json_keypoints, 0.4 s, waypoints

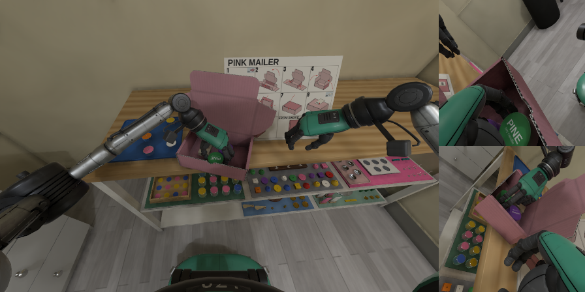R 434 -247 107, 20 -5 -98, 25 97 0, 31, tips 15 24 124, 24 70 126, 7 70 126, -10 40 66, -22 39 60. L 445 11 28, 1 -1 -100, 27 96 0, 55, tips 15 -9 124, 24 -80 125, 6 -79 126, -10 -42 56, -22 -42 51. Base. Head 0 41. Camera 139 0 440, 66 0 -75, 0 -100 0
{"right": {"points": [409.7, -240.6, 224.4, 427.6, -271.6, 107.0, 440.2, -221.8, 107.0], "thumb": [14.6, 23.6, 124.1], "index": [23.7, 70.0, 125.7], "middle": [6.7, 70.0, 125.5], "ring": [-9.7, 39.9, 66.2], "little": [-21.7, 39.2, 59.9]}, "left": {"points": [443.9, 11.8, 147.7, 455.0, 47.1, 27.6, 435.0, -24.9, 27.9], "thumb": [15.0, -9.5, 124.4], "index": [24.0, -79.5, 125.4], "middle": [6.2, -79.0, 125.7], "ring": [-10.5, -42.3, 56.2], "little": [-21.8, -41.6, 50.7]}, "base": [0.0, 0.0, 0.000], "head": [0.001, 0.719]}

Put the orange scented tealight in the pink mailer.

{"right": {"points": [409.9, -240.4, 224.5, 427.7, -271.8, 107.2, 440.5, -221.3, 107.1], "thumb": [14.8, 23.8, 124.1], "index": [23.7, 70.6, 125.6], "ring": [-9.8, 40.1, 65.6], "little": [-21.3, 39.2, 58.6]}, "left": {"points": [443.9, 11.4, 148.1, 456.0, 52.0, 28.0, 433.9, -29.9, 28.1], "thumb": [15.0, -7.0, 124.4], "index": [23.8, -85.4, 125.4], "middle": [6.2, -86.2, 125.7], "ring": [-10.3, -40.5, 62.4], "little": [-21.1, -39.7, 56.3]}, "base": [0.1, 0.0, 0.000], "head": [-0.002, 0.719]}
